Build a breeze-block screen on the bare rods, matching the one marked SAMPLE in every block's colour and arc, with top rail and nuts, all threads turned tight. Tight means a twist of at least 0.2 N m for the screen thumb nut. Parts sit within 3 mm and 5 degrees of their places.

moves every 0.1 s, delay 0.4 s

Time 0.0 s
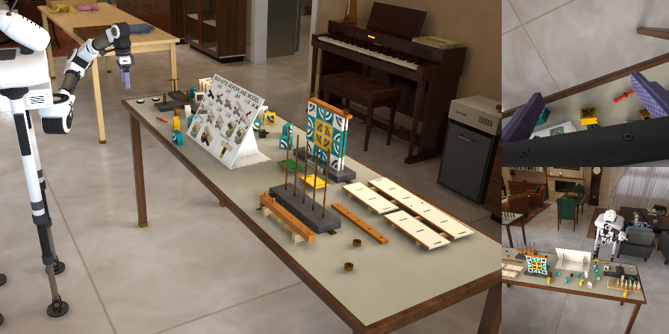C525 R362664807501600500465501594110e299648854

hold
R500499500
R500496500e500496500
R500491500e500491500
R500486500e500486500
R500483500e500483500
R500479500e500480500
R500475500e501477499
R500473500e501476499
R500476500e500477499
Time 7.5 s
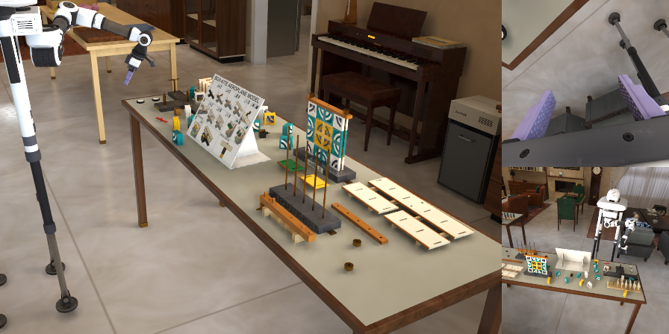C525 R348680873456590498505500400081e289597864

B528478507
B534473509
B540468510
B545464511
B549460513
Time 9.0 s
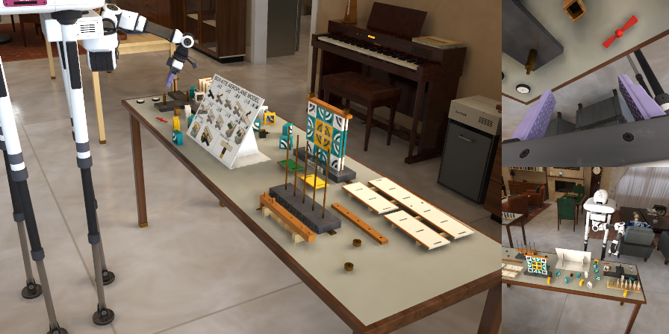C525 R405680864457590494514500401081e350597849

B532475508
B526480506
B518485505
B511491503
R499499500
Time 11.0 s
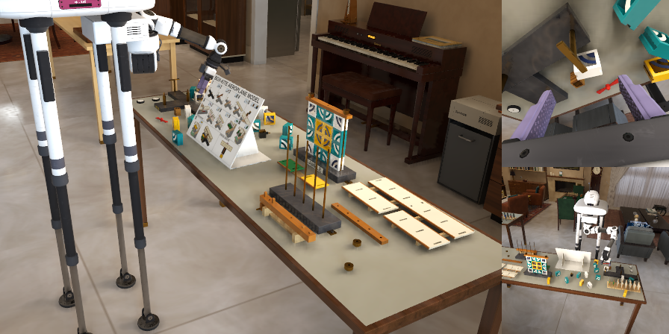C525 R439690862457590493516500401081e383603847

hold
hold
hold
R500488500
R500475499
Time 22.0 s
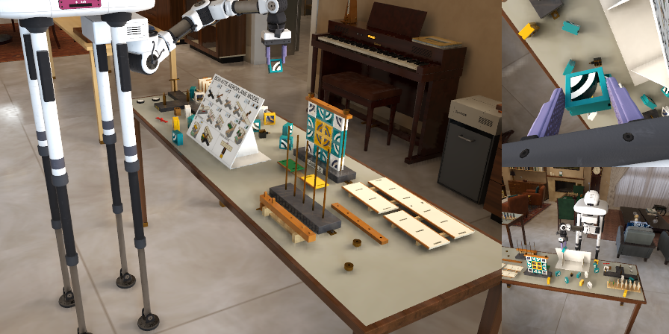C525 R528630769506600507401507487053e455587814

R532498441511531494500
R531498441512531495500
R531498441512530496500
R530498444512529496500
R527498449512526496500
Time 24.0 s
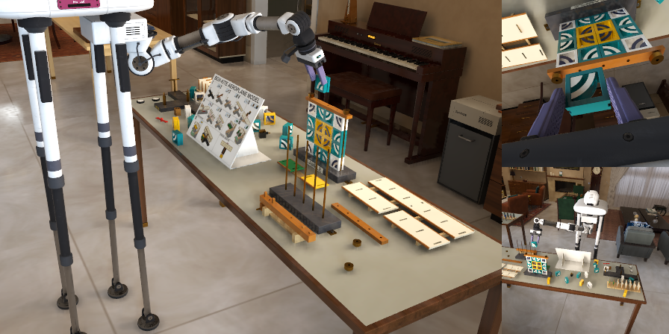C525 R560629701538590520452501588053e475590751

B455457500
B454457500
B454458499
B456460499
B460462500
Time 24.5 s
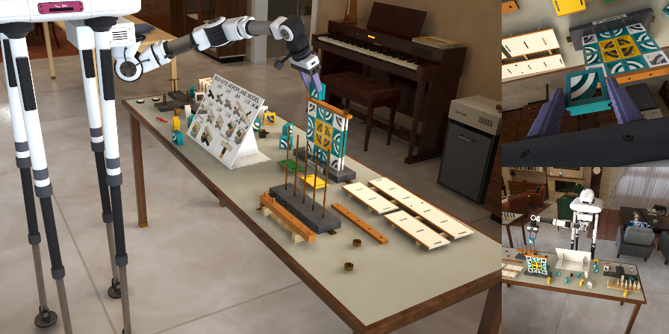C525 R552629676538590520452501588053e467590724

B465466500
B471472500
B477479500
B484486500
B492493500
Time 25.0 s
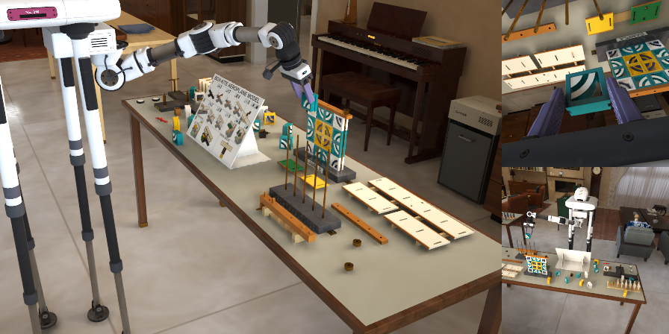C525 R543629646538590521452501588053e458590696

hold
hold
hold
hold
hold
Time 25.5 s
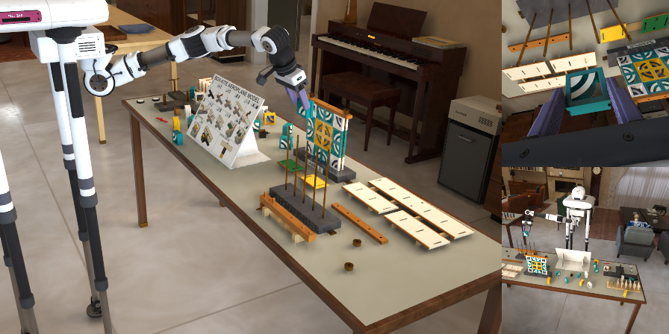C525 R539629635538590521452500588053e455590687

hold
hold
R501509500
R503518500
R503523501
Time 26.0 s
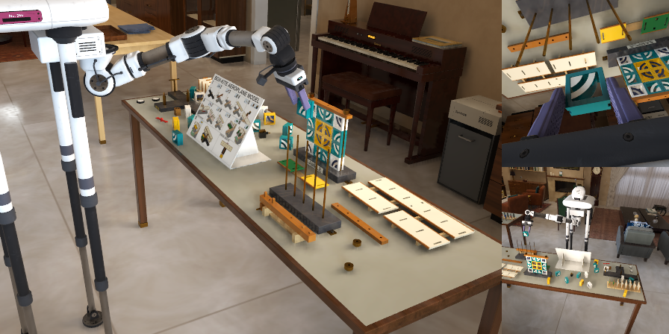C525 R539629635538590520452501588053e455590687

R502521501
R500512501
R500504500
hold
hold
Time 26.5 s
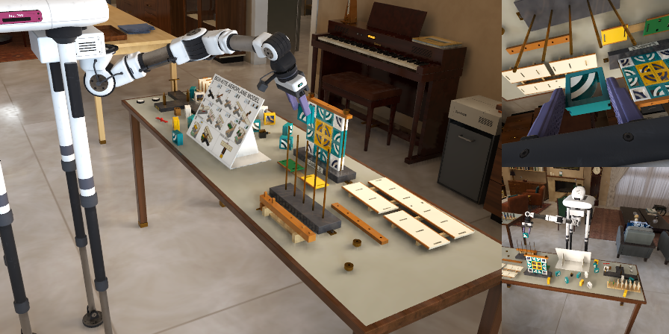C525 R540637635538590521452501588053e456593689

hold
R498507501
R497514503
R498519504
R498517503
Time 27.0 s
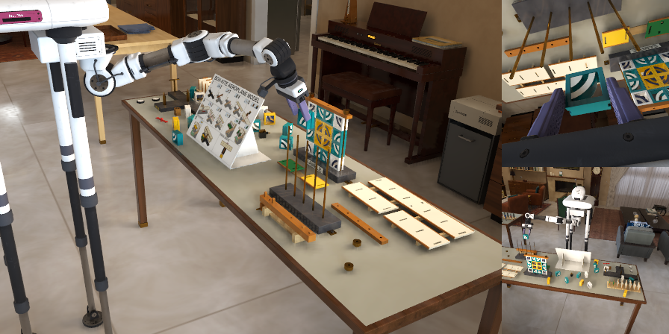C525 R540638635538590520452501588053e456594689

R499510501
hold
R500500499500500501500
hold
R500500500
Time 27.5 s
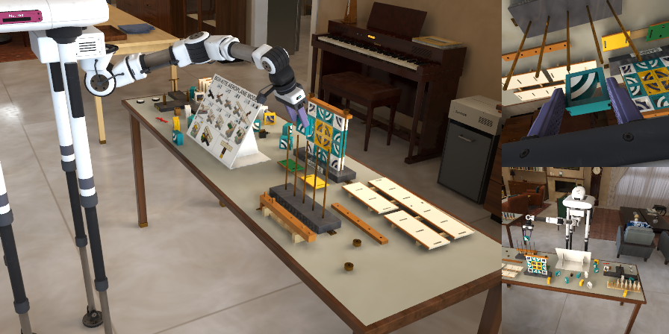C525 R539645637538590520452501588053e457596692

hold
hold
R499503501500500499500
R499506501
R499506501500500499500
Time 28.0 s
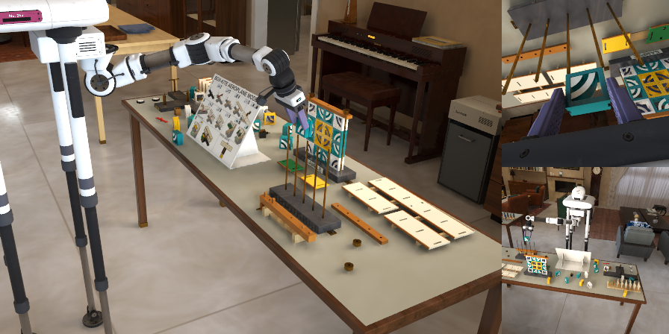C525 R539645636538590520452500588053e457596692

R500504500
R500504500
R500505500
R500506500
R500505500
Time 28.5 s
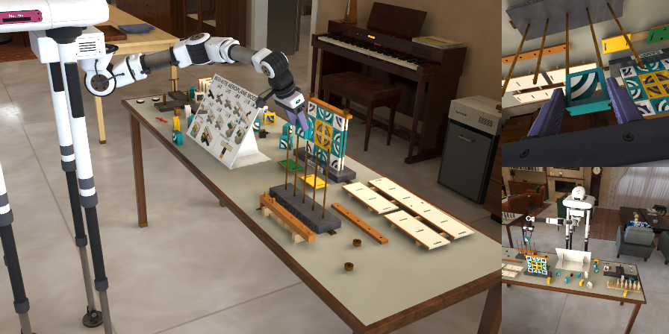C525 R539647637539590520452501588053e457597693

R500503500
hold
hold
hold
R500507500
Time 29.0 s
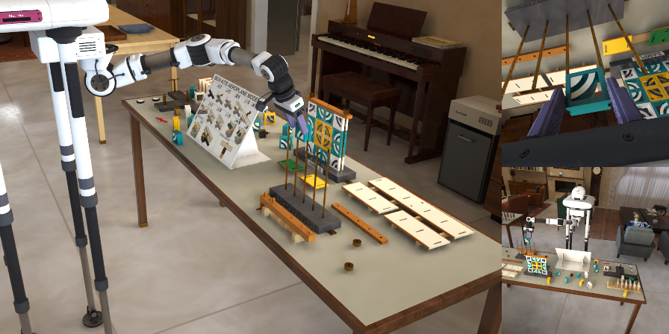C525 R539650637539590520452501588053e458598694

R500514500
R501520501
R501522500
R501531501
R501540501
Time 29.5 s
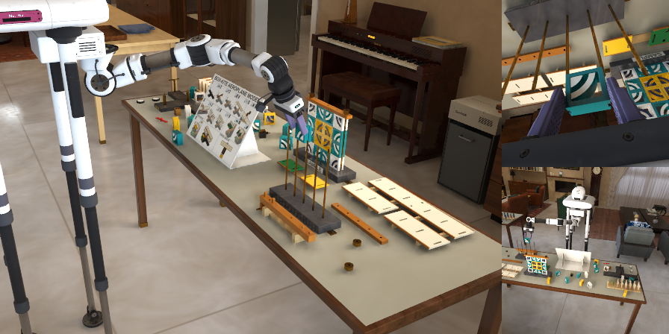C525 R539652637539590520452501588053e458599694

R501547502
R502548501
R502549501
R503549502
R503549502501500499500
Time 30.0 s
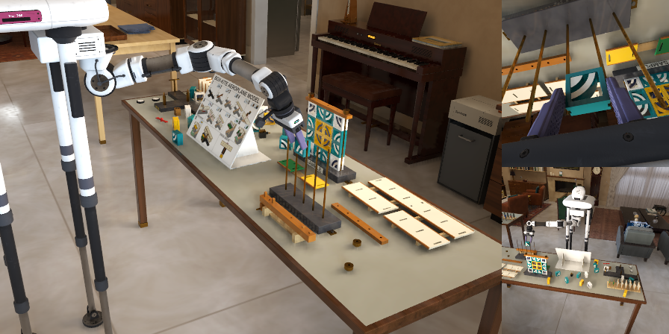C525 R538667636539590520452501588053e460607695

R503547502
R503540502
R503531502
R503523502
R504518502
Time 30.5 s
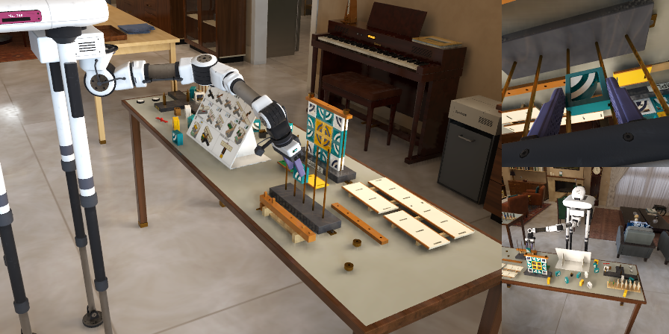C525 R538693636539590520453501588053e461619693

R504511502
hold
hold
R504501502500499500517
hold
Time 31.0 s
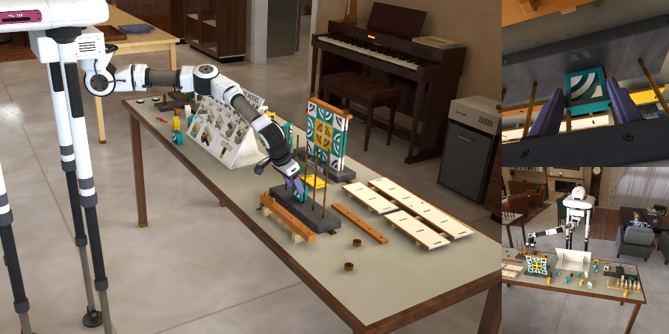C525 R538704636539590520453501588053e461625692

hold
hold
hold
R499499500
hold
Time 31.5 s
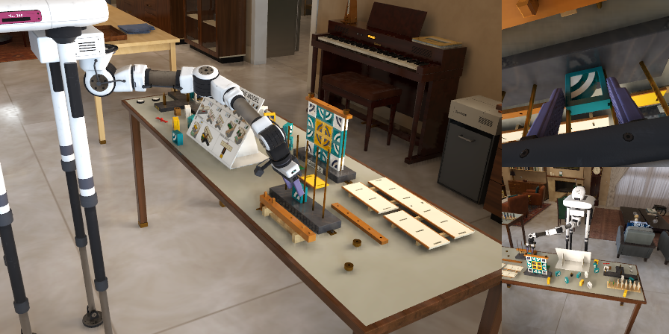C525 R539705637539590520452501588070e461625692

hold
hold
R491493500500500500511
R482487502
R476482510
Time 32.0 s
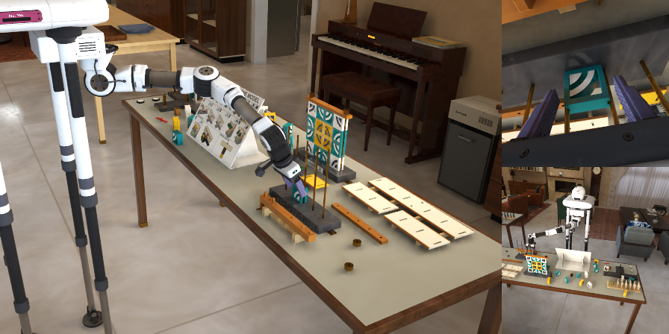C525 R539705637539590520452501588070e461625692

R476482520
R476481530
R475480537e490482545
R472477545
R470474552501500501500
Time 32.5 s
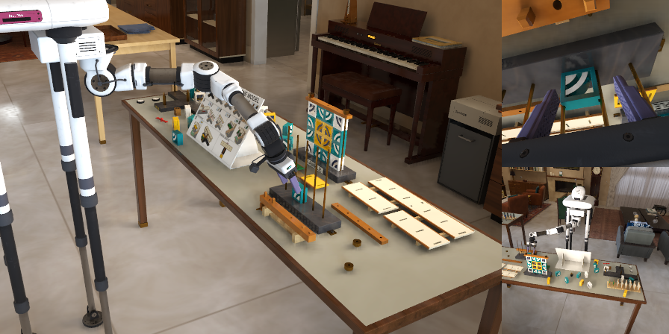C525 R532699639539590520452502588072e460618701

R469473556
R468473556
R468473556500498501500
R467474557499497500500
R467478558496492499500
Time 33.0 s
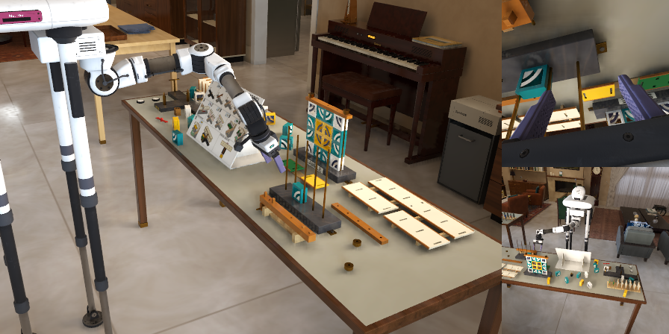C525 R518687660539590520453502588081e451607727

R466482559493487498500e448489550
R466486560490480497500e444496548
R466490560487474495500e438500546
R465495560484467494500e434507543
R465498560481463493500
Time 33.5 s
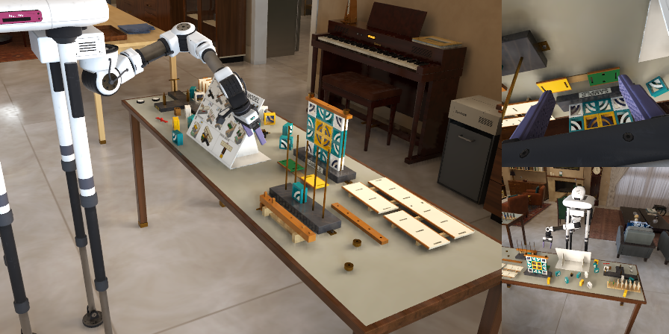C525 R502674688540590519446506584081e430596752

R465500561480460493500
R465501561479459493500
R464502560479458493500
R464502559479458494500
R465501559479458495500
